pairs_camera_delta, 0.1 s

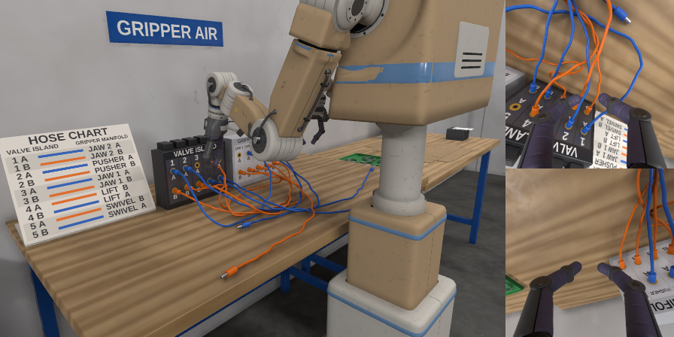R 217 -107 1350, -12 87 48, -94 6 -34, 24, tips 0 -21 146, 0 20 147. L -118 -11 1020, -16 90 41, -30 35 -89, 26, tips 0 22 146, 0 -21 146. Base. Camera 416, -3 -96 -27

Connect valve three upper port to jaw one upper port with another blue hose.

R: position x=+57 y=+12 z=+21 rotation rx=-2.7 ry=+13.4 rz=+2.7 grip=-1 thumb thumb_x=+0 thumb_y=+1 thumb_z=+0 index index_x=+0 index_y=+0 index_z=+0 | L: position x=+19 y=+18 z=-12 rotation rx=+0.9 ry=-11.5 rz=-5.5 grip=-1 thumb thumb_x=+0 thumb_y=+0 thumb_z=+0 index index_x=+0 index_y=+0 index_z=+0 | base forward=+0 left=+0 turn_left=+0.0
